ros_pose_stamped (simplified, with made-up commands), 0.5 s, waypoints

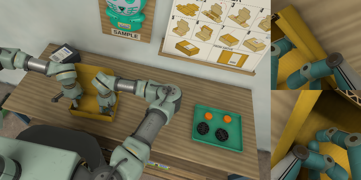R 433 -84 12, 1 -1 -100, -4 100 -1, 19, tips 0 32 93, 8 3 141, -12 2 141. L 427 91 40, 0 8 -100, -1 100 8, 36, tips 0 -30 97, 20 -14 148, -20 -14 146. Base. Camera 13 -274 884, 54 7 -84, 19 -98 4
right_pose: {position: {x: 0.4330, y: -0.0841, z: 0.0121}, orientation: {x: -0.019, y: 1.000, z: -0.005, w: 0.004}}
right_gripper: {position: 0.0194}
right_thumb: {thumb_x: 0.0000, thumb_y: 0.0325, thumb_z: 0.0926}
right_index: {index_x: 0.0084, index_y: 0.0031, index_z: 0.1415}
right_middle: {middle_x: -0.0115, middle_y: 0.0022, middle_z: 0.1414}
left_pose: {position: {x: 0.4270, y: 0.0908, z: 0.0399}, orientation: {x: -0.007, y: 0.999, z: 0.039, w: 0.001}}
left_gripper: {position: 0.0364}
left_thumb: {thumb_x: 0.0000, thumb_y: -0.0300, thumb_z: 0.0973}
left_index: {index_x: 0.0197, index_y: -0.0142, index_z: 0.1476}
left_middle: {middle_x: -0.0200, middle_y: -0.0138, middle_z: 0.1458}
base: {forward: 0.0000, left: 0.0000, turn_left: 0.000}

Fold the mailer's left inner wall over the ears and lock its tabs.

right_pose: {position: {x: 0.4319, y: -0.0898, z: 0.0054}, orientation: {x: -0.015, y: 1.000, z: 0.000, w: -0.001}}
right_gripper: {position: 0.0240}
right_thumb: {thumb_x: 0.0000, thumb_y: 0.0306, thumb_z: 0.0956}
right_index: {index_x: 0.0122, index_y: 0.0039, index_z: 0.1439}
right_middle: {middle_x: -0.0152, middle_y: 0.0029, middle_z: 0.1435}
left_pose: {position: {x: 0.4257, y: 0.0908, z: 0.0171}, orientation: {x: -0.010, y: 0.999, z: 0.035, w: -0.002}}
left_gripper: {position: 0.0211}
left_thumb: {thumb_x: 0.0000, thumb_y: -0.0280, thumb_z: 0.1046}
left_index: {index_x: 0.0200, index_y: -0.0106, index_z: 0.1461}
left_middle: {middle_x: -0.0184, middle_y: -0.0115, middle_z: 0.1470}
